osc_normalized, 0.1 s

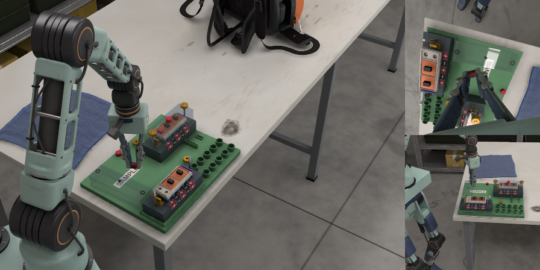R 341 259 990, 1 0 -100, -79 61 0, 16. Base. Camera -101 -791 2066, 40 64 -66, 84 -54 0

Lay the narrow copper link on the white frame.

[0.025, -0.096, 0.003, 0.006, -0.002, -0.110, 0.85, 0.000, 0.000, 0.000]
